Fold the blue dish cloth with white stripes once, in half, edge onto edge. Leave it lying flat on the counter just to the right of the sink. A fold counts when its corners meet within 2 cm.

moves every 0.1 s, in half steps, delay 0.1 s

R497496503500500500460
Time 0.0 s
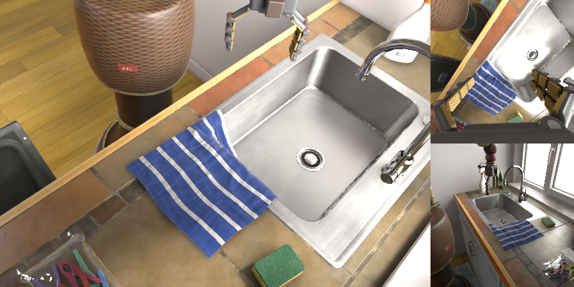C555 R542650419500600500600500495132e480522483

R493502496500498500460
R488508484500494500460
R476520468500490500500
R465528453500484500460
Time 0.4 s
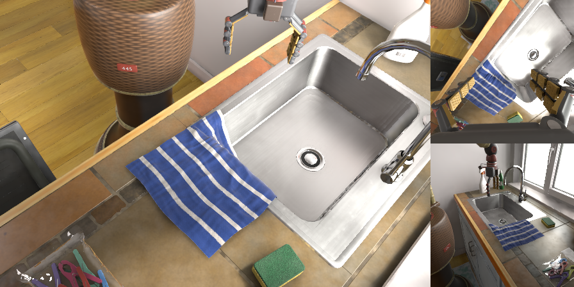C555 R541652417500600500600500498127e481523481

R455540438500480500460
R450546426498476499460
R447550421498474499463
R446550419498472499500
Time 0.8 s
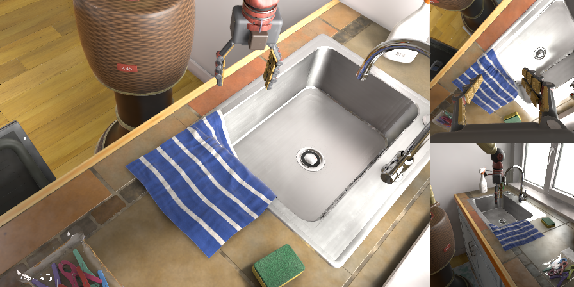C555 R532661403500600501599500512093e482526473

R444550418498472499500
R444550418498472499500
R444552418498474501500
R446552419498474501500
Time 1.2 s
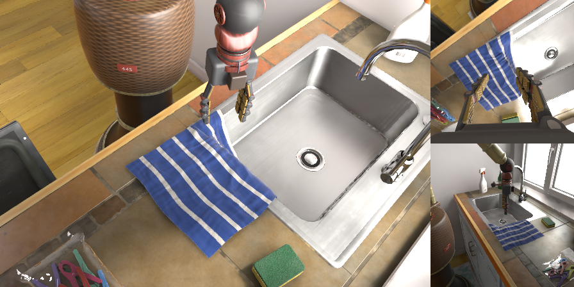C555 R521671387501600501595499531070e482533460

R446552419498472501500
R446552419498472499500
R447558423498474499500
R451566428496474499500
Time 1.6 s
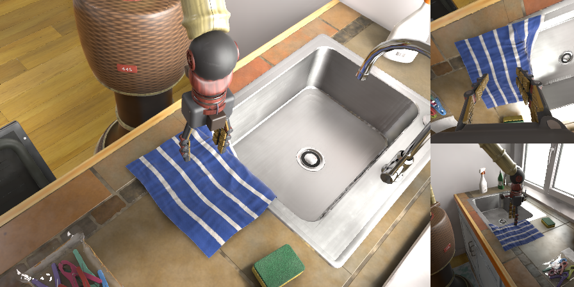C555 R510683370500600502588499548070e481542445

R460566441496476501500
R469562454498478501500
R478548469498484501500
R484534481498488499500
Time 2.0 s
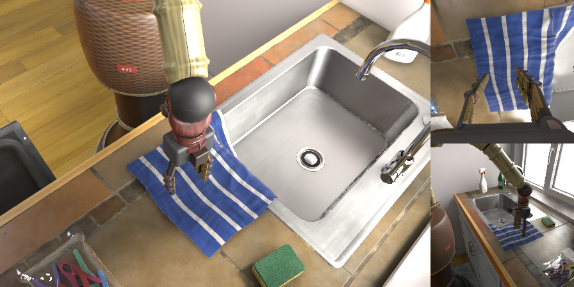C555 R503696358500600501579499562070e479553433

R490516491
hold
hold
hold
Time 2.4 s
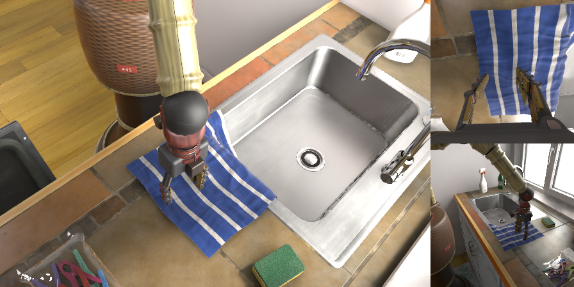C555 R501700356500600501576499565070e479557429

hold
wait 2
R497494503
R497492503
hold
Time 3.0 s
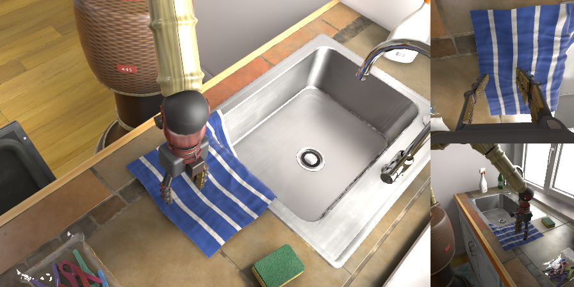C555 R502700356500600500576500564070e479557430

hold
hold
hold
R499500504
R499504504
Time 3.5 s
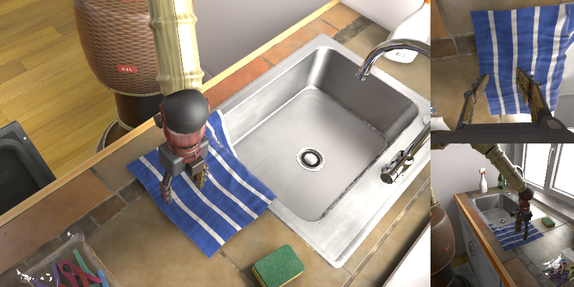C555 R501700356500600500576500564070e479557430

R497508503
R498506501
R498506501
R499506502
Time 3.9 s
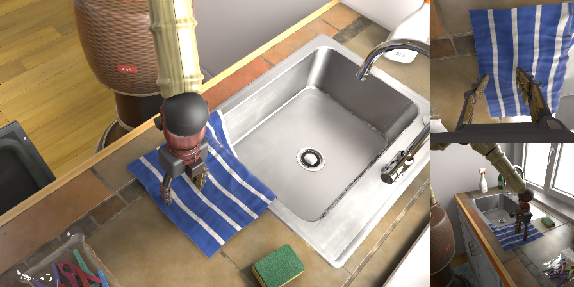C555 R501702356500600501576500564070e479558429

R499506504
R497506503
R497506503
R498506501
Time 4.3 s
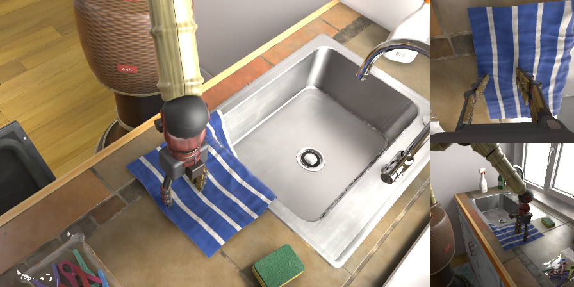C555 R501704357500600500576500564070e479559428

R499506502
R499506502
R497506503
R497496503
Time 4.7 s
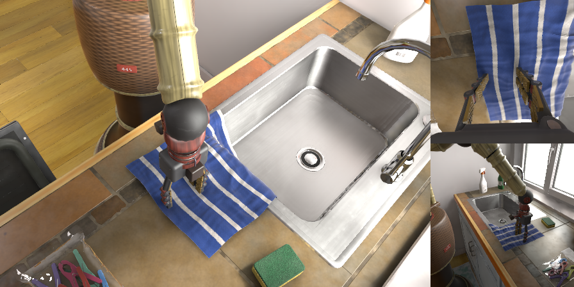C555 R502705356500600500576500564070e479560428

hold
hold
hold
hold
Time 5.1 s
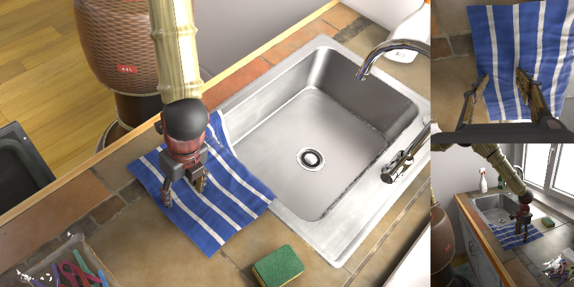C555 R501705356500600500576500564070e479560428

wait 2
R499498504
R498500501
R488500492500498500500
R476500483
R461500468500496500500
R447500458500496500500
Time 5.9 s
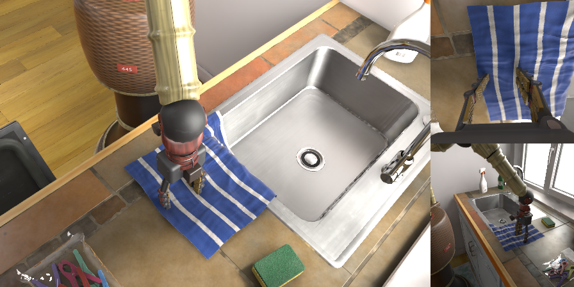C555 R500705355500600500576500565070e478561427

R441500452500494500500
R439498452
R439498450498494499500
R437498449498494499500
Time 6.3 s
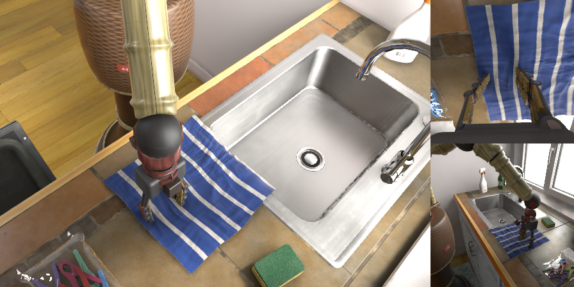C555 R489705346500600501574499568070e473564422

R441498452
R445498458499496502500
R457498467
R470498479
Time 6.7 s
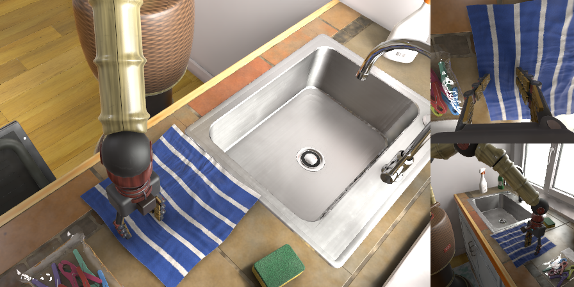C555 R478705336500600501571499570069e467569417

R484498491498498499500
R492498498
hold
hold
